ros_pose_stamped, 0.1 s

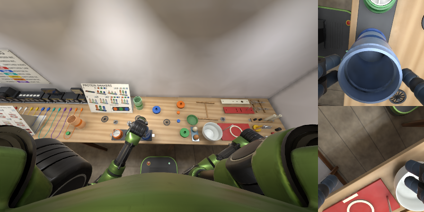R 190 -520 213, 0 0 -100, 48 88 0, 88, tips 0 -53 145, 12 52 147, -12 52 147. L 355 116 182, 0 0 -100, 100 4 0, 77, tips 0 47 145, 12 -47 147, -12 -48 147. Base. Camera 99 -1 968, 51 0 -86, 0 -100 0
right_pose: {position: {x: 0.1902, y: -0.5201, z: 0.2131}, orientation: {x: 0.250, y: 0.968, z: 0.001, w: 0.000}}
right_gripper: {position: 0.0877}
right_thumb: {thumb_x: 0.0000, thumb_y: -0.0528, thumb_z: 0.1453}
right_index: {index_x: 0.0115, index_y: 0.0522, index_z: 0.1468}
right_middle: {middle_x: -0.0115, middle_y: 0.0517, middle_z: 0.1467}
left_pose: {position: {x: 0.3545, y: 0.1159, z: 0.1821}, orientation: {x: -0.691, y: -0.723, z: -0.001, w: 0.001}}
left_gripper: {position: 0.0772}
left_thumb: {thumb_x: 0.0000, thumb_y: 0.0467, thumb_z: 0.1452}
left_index: {index_x: 0.0115, index_y: -0.0475, index_z: 0.1469}
left_middle: {middle_x: -0.0115, middle_y: -0.0477, middle_z: 0.1467}
base: {forward: 0.0000, left: 0.0000, turn_left: 0.000}

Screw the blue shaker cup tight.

right_pose: {position: {x: 0.1901, y: -0.5200, z: 0.2132}, orientation: {x: 0.250, y: 0.968, z: 0.001, w: 0.000}}
right_gripper: {position: 0.0886}
right_thumb: {thumb_x: 0.0000, thumb_y: -0.0528, thumb_z: 0.1452}
right_index: {index_x: 0.0115, index_y: 0.0530, index_z: 0.1467}
right_middle: {middle_x: -0.0115, middle_y: 0.0521, middle_z: 0.1467}
left_pose: {position: {x: 0.3573, y: 0.1170, z: 0.2143}, orientation: {x: -0.690, y: -0.724, z: -0.001, w: 0.001}}
left_gripper: {position: 0.0890}
left_thumb: {thumb_x: 0.0000, thumb_y: 0.0531, thumb_z: 0.1451}
left_index: {index_x: 0.0115, index_y: -0.0523, index_z: 0.1469}
left_middle: {middle_x: -0.0115, middle_y: -0.0520, middle_z: 0.1467}
